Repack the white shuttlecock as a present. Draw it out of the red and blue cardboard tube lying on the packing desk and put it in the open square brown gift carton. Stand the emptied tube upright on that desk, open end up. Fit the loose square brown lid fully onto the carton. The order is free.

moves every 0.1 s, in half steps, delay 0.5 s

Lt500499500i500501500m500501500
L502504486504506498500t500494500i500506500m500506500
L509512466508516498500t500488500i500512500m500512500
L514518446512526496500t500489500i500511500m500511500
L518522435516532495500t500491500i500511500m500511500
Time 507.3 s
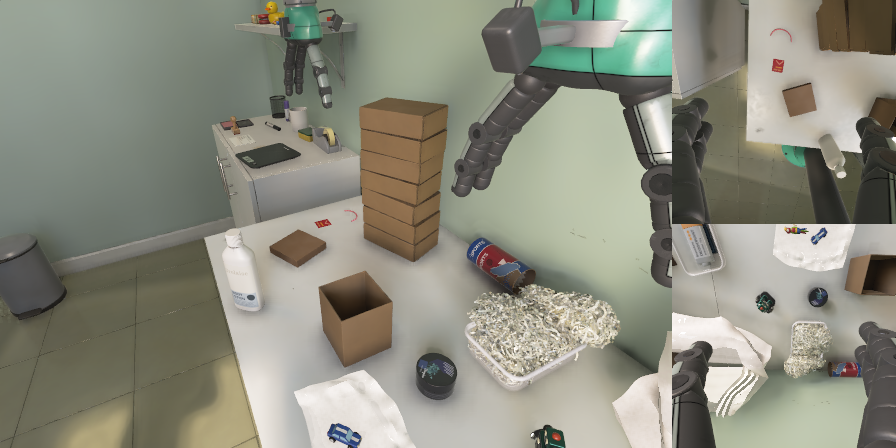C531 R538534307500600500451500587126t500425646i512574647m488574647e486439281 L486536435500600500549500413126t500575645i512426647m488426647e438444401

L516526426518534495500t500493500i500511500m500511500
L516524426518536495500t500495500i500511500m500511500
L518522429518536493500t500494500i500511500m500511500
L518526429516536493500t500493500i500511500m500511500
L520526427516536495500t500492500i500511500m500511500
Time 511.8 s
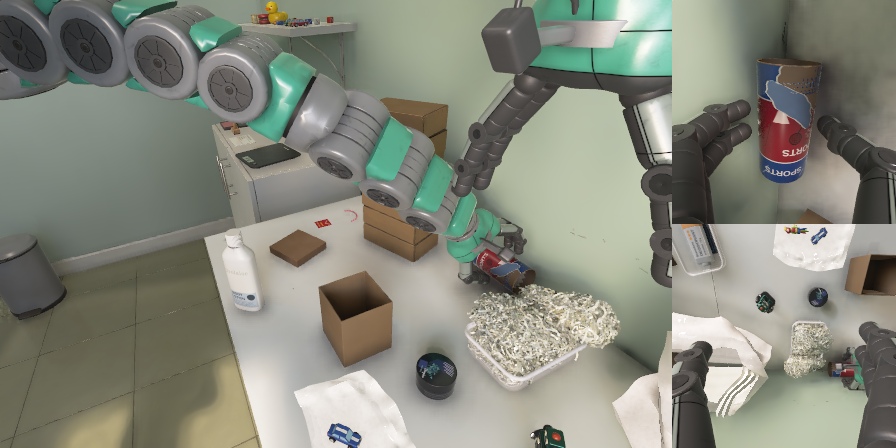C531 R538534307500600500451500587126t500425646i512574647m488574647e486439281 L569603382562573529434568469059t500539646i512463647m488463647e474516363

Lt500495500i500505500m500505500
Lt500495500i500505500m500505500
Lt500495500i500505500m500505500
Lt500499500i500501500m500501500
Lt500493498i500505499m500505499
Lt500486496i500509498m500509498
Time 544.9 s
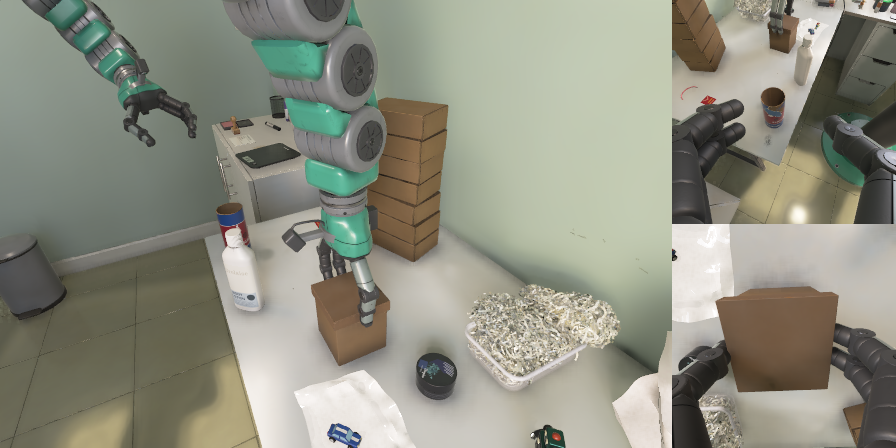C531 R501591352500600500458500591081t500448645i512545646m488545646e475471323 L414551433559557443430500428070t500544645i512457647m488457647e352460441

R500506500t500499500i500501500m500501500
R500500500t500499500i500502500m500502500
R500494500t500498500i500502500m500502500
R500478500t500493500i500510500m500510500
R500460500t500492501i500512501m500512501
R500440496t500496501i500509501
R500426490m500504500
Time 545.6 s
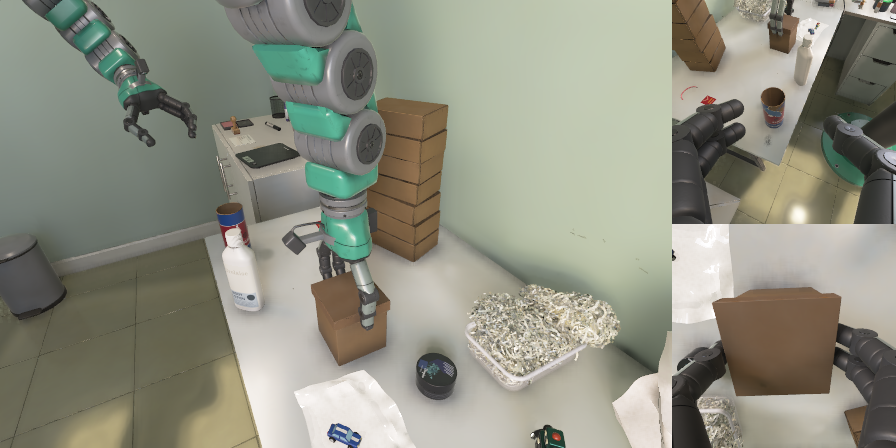C531 R501592352500600500458500591085t500445645i512548646m488547646e475472324 L414551433559557443430500428070t500544645i512457647m488457647e352460441

R501416476t500502500
R499416464
R497426460
R497438464
R497458470
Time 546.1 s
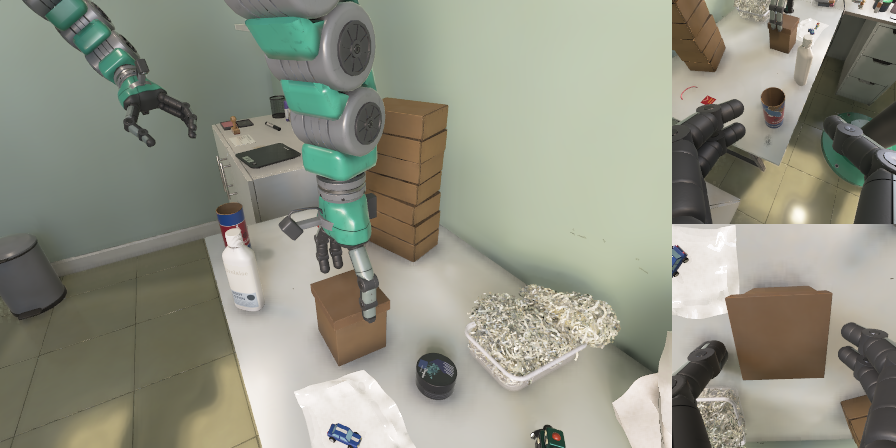C531 R500585351501600500458500591105t500437645i512559647m488559646e473466321 L414551433559557443430500428070t500544645i512457647m488457647e352460441

R499472478
hold
R500494498
R500500500
hold
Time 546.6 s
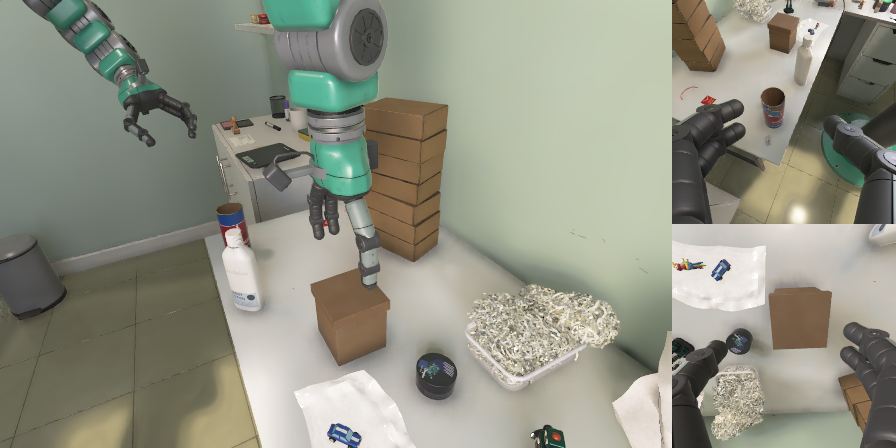C531 R500565343501600500458500591103t500440646i512560647m488560646e468450310 L414551433559557443430500428070t500544645i512457647m488457647e352460442

hold
hold
hold
hold
hold
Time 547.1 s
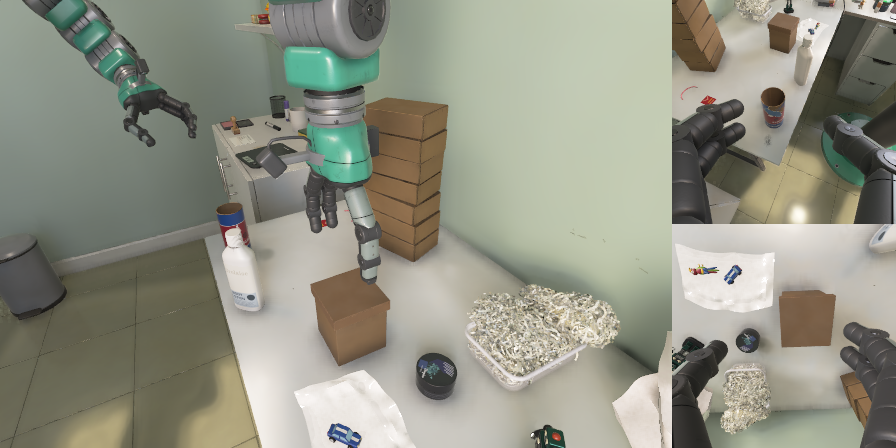C531 R500561341500600500458501591103t500440646i512560647m488560646e468447308 L414551433559557443430500428070t500544645i512457647m488457647e352460441

hold
hold
hold
hold
hold
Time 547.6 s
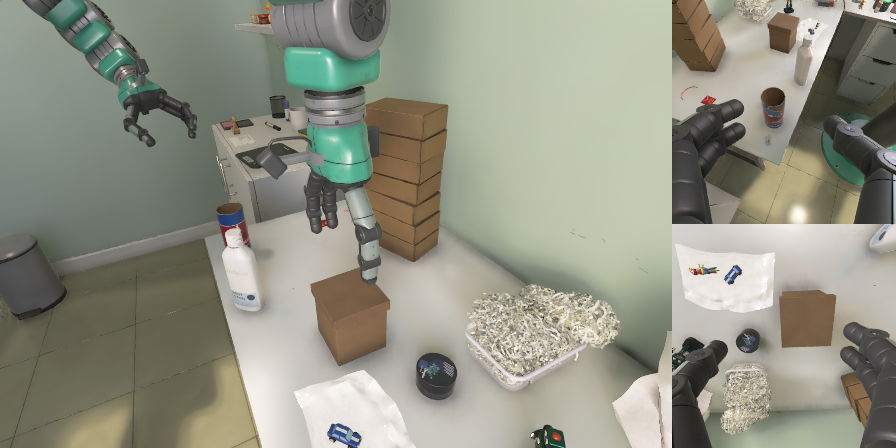C531 R500561341500600500458501591103t500440646i512560647m488560646e468448308 L414551433559557443430500428070t500544645i512457647m488457647e352460441

done
